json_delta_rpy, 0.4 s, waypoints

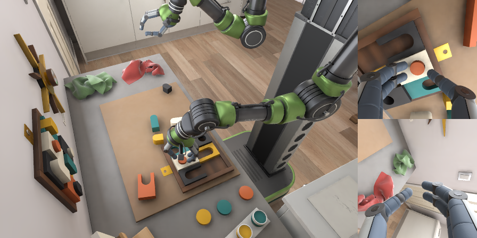R 456 -397 1082, 78 -37 -50, 45 -22 87, 17, tips 0 -17 145, 12 16 146, -12 17 147. L 520 94 848, -3 2 -100, 87 -50 -4, 36, tips 0 27 146, 12 -26 147, -12 -26 146. Base. Camera 700 478 1542, -27 -60 -76, -91 42 -1

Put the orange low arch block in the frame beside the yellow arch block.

{"right": {"position": {"x": 0.3, "y": 0.0, "z": 23.1}, "thumb": {"thumb_x": 0.0, "thumb_y": 0.2, "thumb_z": 0.0}, "index": {"index_x": 0.0, "index_y": -0.1, "index_z": 0.0}, "middle": {"middle_x": 0.0, "middle_y": 0.1, "middle_z": 0.0}}, "left": {"position": {"x": 0.1, "y": -0.1, "z": 23.5}, "thumb": {"thumb_x": 0.0, "thumb_y": -0.1, "thumb_z": 0.1}, "index": {"index_x": 0.0, "index_y": 0.4, "index_z": -0.1}, "middle": {"middle_x": 0.0, "middle_y": -0.2, "middle_z": 0.0}}, "base": {"forward": 0.1, "left": 0.2, "turn_left": 0.0}}
